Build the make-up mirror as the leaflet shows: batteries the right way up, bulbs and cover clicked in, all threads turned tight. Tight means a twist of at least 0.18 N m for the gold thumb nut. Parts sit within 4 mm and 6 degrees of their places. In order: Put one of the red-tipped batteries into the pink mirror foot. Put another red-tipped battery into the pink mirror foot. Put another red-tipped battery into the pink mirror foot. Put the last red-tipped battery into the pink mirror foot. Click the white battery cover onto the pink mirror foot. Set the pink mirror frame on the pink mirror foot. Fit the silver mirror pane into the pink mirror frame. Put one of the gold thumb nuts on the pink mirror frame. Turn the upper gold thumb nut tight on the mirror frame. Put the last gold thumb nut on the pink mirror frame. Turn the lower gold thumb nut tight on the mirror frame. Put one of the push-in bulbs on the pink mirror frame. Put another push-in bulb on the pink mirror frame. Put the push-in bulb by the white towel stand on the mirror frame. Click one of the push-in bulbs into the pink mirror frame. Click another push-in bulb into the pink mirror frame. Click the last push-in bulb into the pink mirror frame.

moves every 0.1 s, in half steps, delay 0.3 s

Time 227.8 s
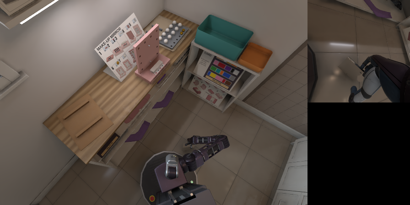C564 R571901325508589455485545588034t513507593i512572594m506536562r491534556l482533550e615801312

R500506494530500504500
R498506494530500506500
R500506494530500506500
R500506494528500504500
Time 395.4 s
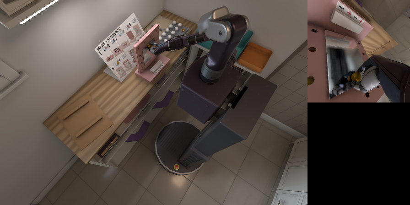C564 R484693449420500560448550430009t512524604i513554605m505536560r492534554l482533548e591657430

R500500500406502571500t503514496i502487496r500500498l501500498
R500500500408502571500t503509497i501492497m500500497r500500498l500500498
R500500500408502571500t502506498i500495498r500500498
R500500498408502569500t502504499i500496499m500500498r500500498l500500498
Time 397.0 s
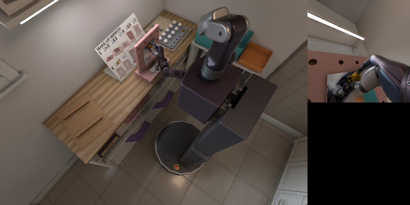C564 R484693449420500559542430558013t512521604i513556605m505537554r492534548l482534544e571701390

hold
R498498496539500471500
R498498496575502444500
R498500498590500433500t500499500i500501500m500499503r500500502l500500501
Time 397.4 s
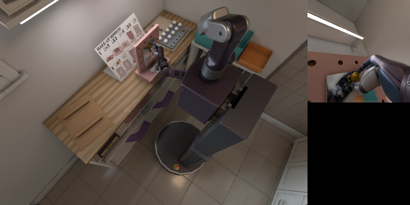C564 R484693449420500560543430558015t512520604i513558605m505537554r492534549l482534544e571701390

R498500500592500431500m500500505l500499503
R498500498592498429500i500501500m500500505e540448574
R498500498592498431500t500499500i500501500m500500504r500500502l501500503
R500498498592498431500i500501500m500499503l501500503
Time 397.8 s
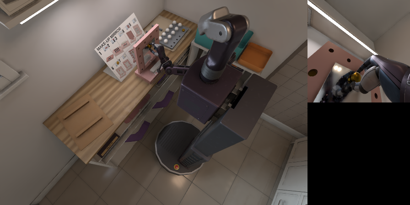C564 R484693449420500561503400505016t512519604i513559605m505536557r492534550l482533545e577695401

R500498500594500429500m500500502r500500502l500500501
R500500498592500429500m500500502l500500502
R498500498592498429500r500500502
R498498498592498429500
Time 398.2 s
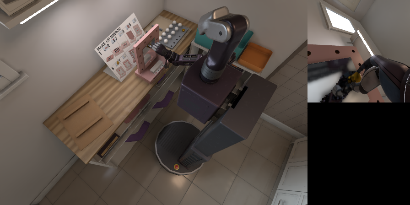C564 R484693449420500561458428445017t512519604i513560605m505536561r492534552l482533549e586683414

R500498498592498431500r500500502
R500498498590498431500
R498498498590498431500
R498498500590500431500e476410552
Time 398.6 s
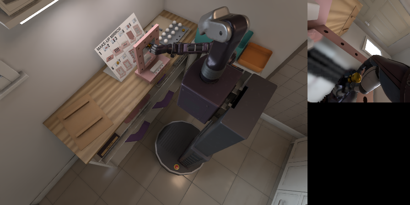C564 R483693449420500560440506420017t512518604i513560605m505536562r492534554l482533550e592668424

R502500500586502435500t500499500i500496500
R504502498558500453500
hold
R498500498472500518500t501506499i501497499
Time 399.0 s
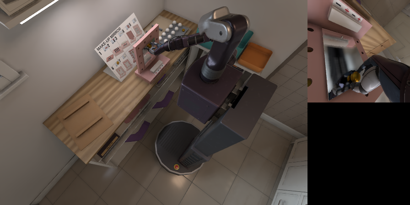C564 R483693449420499560461577449017t512518604i513559605m505536562r492534555l482533550e588652433

R498498498434500551500t502521495i503483495m500500498r499500498l500500498
R498500496417500563500t504534486i505470486m500500497
R500502496417500561500t505539479i506463478r500500497
R502500498415500561500t506538480i505466480m500500497l501500498
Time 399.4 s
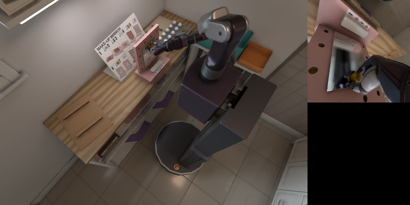C564 R483693449420500560455567441010t513523603i514555604m506536562r492534555l482533550e590653433

R502500498410500567500t508536482i505468482r500500498
R500500498410502571500t510530486i504472486m500500497r500500498l501501498
R500498500410502571500t510524491i502478491r500500498l500500498
R500498500408502571500t509518495i501485495m500500497r500500498l500500498
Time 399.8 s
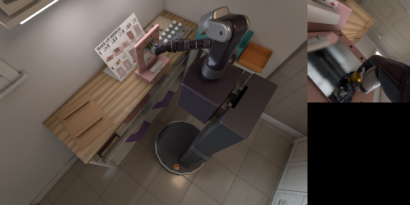C564 R483693449420502559441495420008t508524603i515553604m506536558r492534552l482533547e592670422

R500500498406502571500t507512497i499490497r500500498l500500498
R500502496410502569500t506508498i498493498m500500498r500501498
R500502496408502569500t504506499i500496499m500501498
R498502498408502569500t502505499i500498499m500501499l500501499
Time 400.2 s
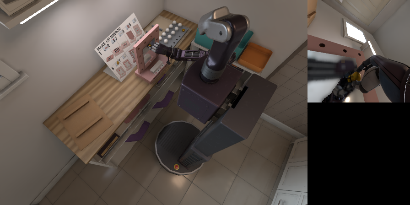C564 R484693449420501560462423449010t512523604i514554605m506536555r492533549l482533545e585686411

R498502498408502569500m500501501r499501500l500501500e458546430
R500502496406502571500t502508498i500494499
R500500496408502569500t502510498i501491498
R500500496429502554500t501504499i501496499m500500499
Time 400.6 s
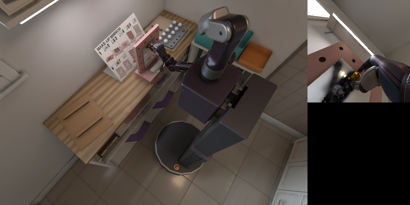C564 R484693449420501560514403520012t514522604i513555604m506537554r492535548l482534544e575698397

R500500496461500531500t500499500i500501500r501500500
R500500498511500493500t501497500i500503500
R500500498556500456500t501497500
R500500500583500437500e540466578
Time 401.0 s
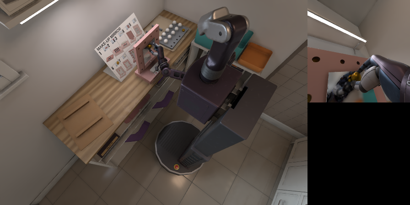C564 R484693449420500560542428555012t513522604i513556605m506537553r491535548l482535544e569703384

R498500500590500431500i500501500
R498498500592500431500
R498500498592498431500t499499500m500499504r500499502l500499502
R500500498592498431500i500501500m500500505r500498503l500499503
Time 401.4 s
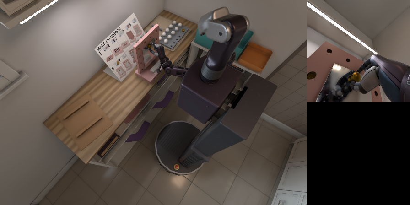C564 R484693449420500560507401510016t514519604i513558605m506537553r492535548l482535544e576697397

R500500498592498429500m500500505r499499505
R500498498592500431500i500501500m500500505l500500502
R498498498592498431500r500501503
R498498498592498429500r500500502l500500501
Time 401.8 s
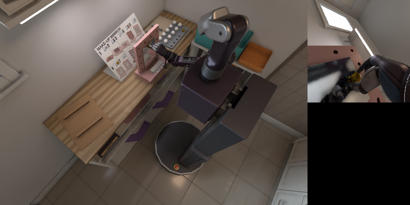C564 R484693449420500560460424448017t513519604i513559605m506537558r492533552l482534547e585687410

R498500498590500431500i500501500m500500502l500500501
R498498498588500433500r500500501l500500501
R498498496584498435500
R498496498583500439500l500500501e483398559
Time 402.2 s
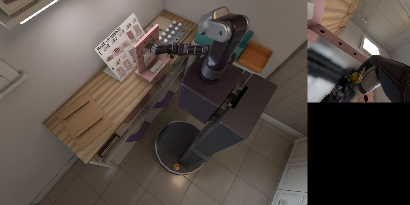C564 R483694449420500560440499420017t513518604i513560605m506537562r492533555l482534548e592671421

R502498502581500438500l501499501e474422544
R504502500571500444500t500504500i500496500
R502504496545500462500
R498500496509500491500t500504500
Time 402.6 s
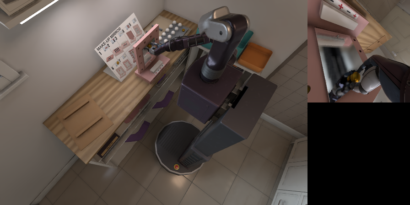C564 R483693449420498560455569443018t513518604i513561605m506536563r492534555l482533549e589653433

R498500498462500527500i500498500
R498498498427500554500t501517495i502484495m500500498r500500499l500500499
R498500496414498565500t503531486i505470486m500500497r500500497l500500498
R500500496412498565500t505534483i506468483
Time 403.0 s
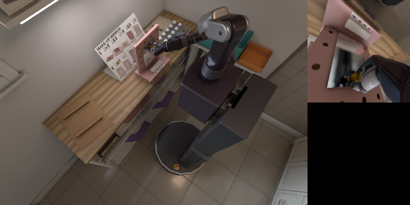C564 R483693449420500560461577449013t513522604i513557605m506536563r492534555l482533550e588651434

R502500496410500567500t505533485i505471486m500500497l501500498
R500500498408502569500t507530487i504473487r500500498l501501498
R500500498408502571500t506526489i503477490m500500497r500500498
R500500498410502571500t506520493i502482494r500500498l500500498
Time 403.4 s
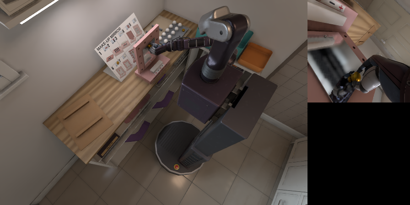C564 R483693449420501560441508420009t510524604i514554604m506537559r492534553l482533548e592667424

R500500498408502571500t506515496i501488497m500500497r500500498l500500498
R500500498408502569500t505511497i500491498r500500498
R500500498408502571500t504508498i500494498m500500498r500500498l500501498
R500502496410502571500t503506499i500496499m500501498r500501498
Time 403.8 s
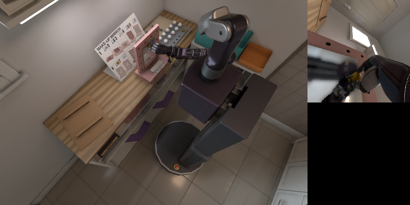C564 R484693449420501560456431442010t512523604i514555605m506537556r492534550l482533545e586684413

R500502496408502569500t502505499i500498499m500501499r499501499l500501500
R500500496406502569500t502508498i500495499r499502500
R500500496408502569500t503510497i501493498
R500500496414502567500t502508498i501494499r500501500e460532426
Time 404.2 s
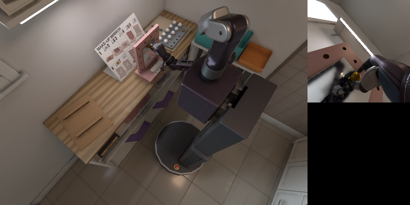C564 R484693449420501560501400503012t513522604i513556605m506537553r492534548l482534543e577696399

R500500496444502546500t501502500i501499500r500499500
R500500496472502522500t500498500i500502500
R502500498487500509500t501496500i500503500
Rt501497500
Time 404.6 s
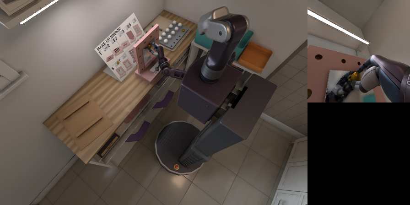C564 R483693449420500560540426554012t512522604i513556605m506538554r491535548l482535544e569703385

hold
Rt500499500m500499502r500500502l500499501
R498500498t500499500i500501500m500500505l500500502
R498500498509500493500m500499506r500499505l500499504
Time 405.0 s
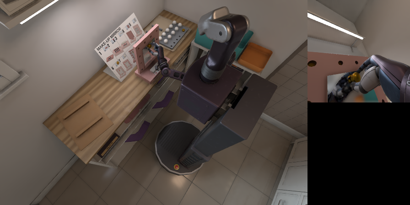C564 R484693449420500560543431558017t513519604i513559605m506538554r491534549l482535544e569703383

R498500498541502467500i500501500m499500505
R496500498573502444500m499500504r500500504
R498500500590500433500r500500502l500500501
R498500500592498431500l500500501
R500498498592498431500r500500501
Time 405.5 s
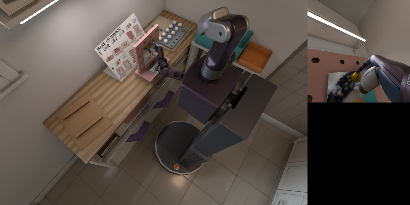C564 R484693449421501561531415542017t513518604i513560605m505537560r492533553l482533548e572701390

R500498498592498429500e548444576
R498498498590498431500l501500501
R498500498592498429500
R498500498592500431500
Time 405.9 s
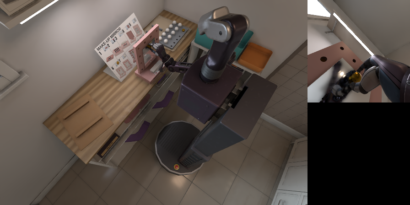C564 R483693449421500561483404478018t513518604i513560605m505537562r492534555l482533549e581692405

R500498498590500431500l500499500
R500496498590498429500
R498498498590498429500
R496498498588498433500
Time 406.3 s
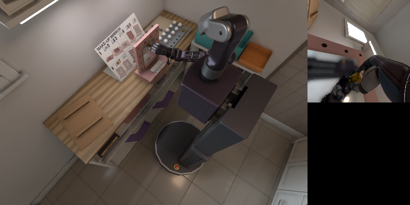C564 R483694449421500561445456429018t513518604i513560605m505537562r492534556l482533550e590678417

R498498498583498437500
R500498500583500437500e477406554
R502498502581502436500i500498500
R502504496560500449500i500497500
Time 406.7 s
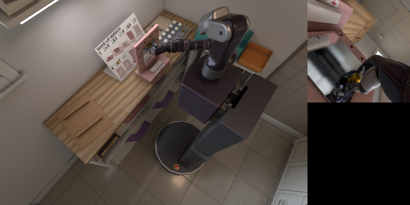C564 R483693449420500560446545429018t513518604i513560605m505537562r492534556l482532550e591659429

R502502498532500473500i500497500
R498502498483500511500i500499500
R498500498438500545500t501515497i501488497r500500499
R498498498419500562500t503531489i504473489m500500497r500500497l500501498
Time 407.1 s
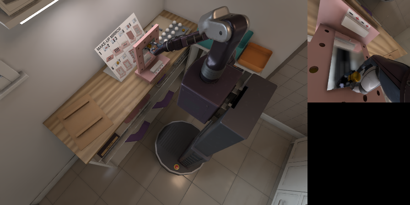C564 R483693449420500561468585458017t513518604i513559605m505537562r492534556l482532550e586650435

R500500496417500561500t506542477i507462477l501500498
R500500496417500563500t506539479i507465479l501500498
R500500498414500567500t506536482i507468482m500500497r500500498l501500498
R500500498410502569500t506531486i505472486r500500498
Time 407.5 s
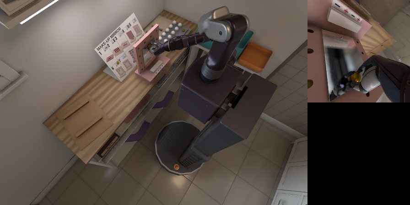C564 R483693449421501561447547429010t512523604i513554604m505537560r492534554l482533548e592660428

R500500498410502571500t506524491i504478491m500500497r500500498l500500498e472580446
R500500498408502573500t505518495i502484495m500500498r500500498l500500498
R498500498410502571500t504513497i502489497m500500498r500500498
R498500498408502569500t502509498i502492498m500500498r500500498l500501498
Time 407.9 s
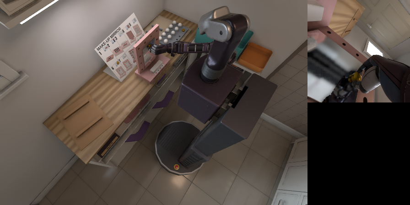C564 R483693449420502560442469424010t511523604i513554604m505537557r492533552l483533546e589678417

R500500498408502569500t502506499i501495499r500501498
R500502498410502569500t501505499i500497499m500501499
R498502498410502569500t502507498i500495499m500501500r500501500l500501500e454550430
R498502498408502571500t502508498i501493498r500501500
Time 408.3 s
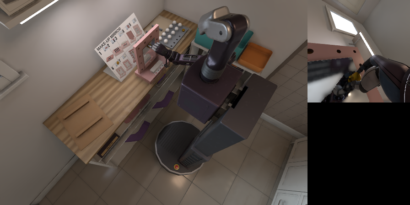C564 R483693449420501560475409468011t512522604i513555605m505537554r492533549l482534544e580692404

R500500498408502571500t502510497i501489497
R500502496423502558500t501505499i501495499e464528429
R498502496453502534500t499500500i500501500r500499500
R498502498498502502500t500497500i500503500
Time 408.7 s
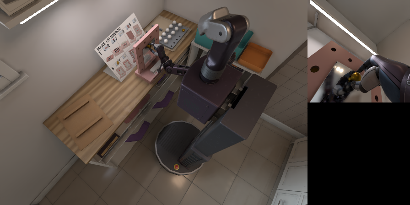C564 R483693449420500560524408532012t512522604i513556605m505538554r492535548l482535544e571702388

R498500498547500464500t500497500i499503500
R500500500579500440500
R500498500590500431500i500501500
R498498498590498431500t500498500m500499503r500500502l500499502e546454580
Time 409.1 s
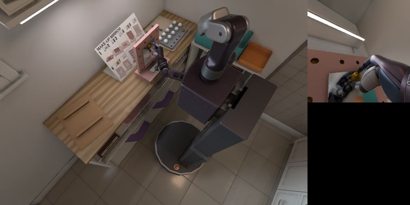C564 R483693449421500561537421549015t512521604i513558605m505538554r492534548l482535544e570702387

R498498496590498429500t501499500m500499505r500501504l500499503
R498500498592498429500m500499506r500500504
R498498498592498431500i500501500m500500505r500499503l500500503
R498500498592498431500m500500503r500499502
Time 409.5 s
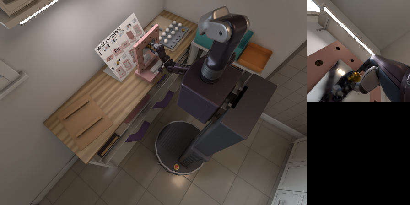C564 R483693449421501561490401488017t512519604i513560605m505537556r492534550l482534545e580693403

R500498498592498431500m500500502r500500503l501499503
R500498498592500429500
R498498498590500431500l500500501
R496498498588498431500
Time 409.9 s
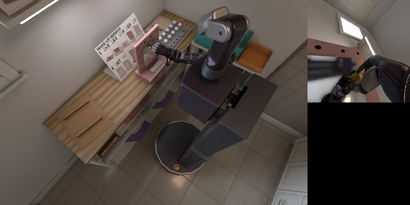C564 R483694449420500561449445433018t513518604i513561605m505536561r492533554l482534548e589680415

R496498498586498433500
R498498500583500437500l500499500e485398561
R502498500581500438500e474416548
R504500500573500440500t500504500i500496500
